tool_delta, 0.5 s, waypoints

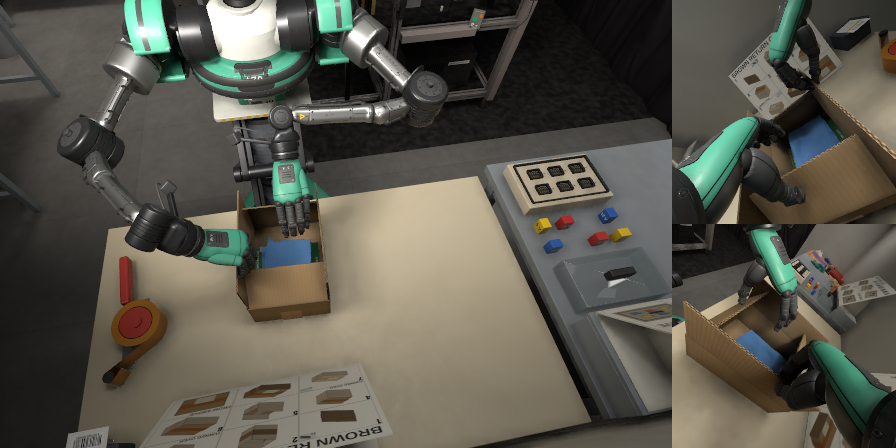R -205 726 343, 0 100 -1, 98 1 21, 0, tips 15 40 124, 20 54 125, 4 53 125, -12 51 121, -28 50 110. L -111 741 463, 2 99 -13, -14 13 98, 84, tips 15 2 125, 21 -96 125, 4 -96 125, -13 -97 122, -27 -94 107. Base. Camera 1711, 0 86 51, 100 0 0

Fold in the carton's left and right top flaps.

R500500500500500500500t502518492i500489496m500494497r501496498l500500500 L499488505501499500512t501508498i500493499m500492500r500492500l500491496 B500500500
